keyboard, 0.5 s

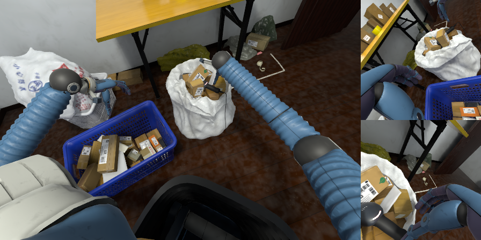R 149 643 700, -15 98 14, 62 -2 78, 61, tips 15 1 143, 23 77 142, 6 77 142, -10 78 137. L -354 513 456, 0 100 0, -45 0 -89, 116, tips 15 27 139, 23 -111 142, 6 -111 142, -11 -112 137. Camera 1161, -10 83 55, 99 12 0

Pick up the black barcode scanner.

R> x7 thumb 0 2 0
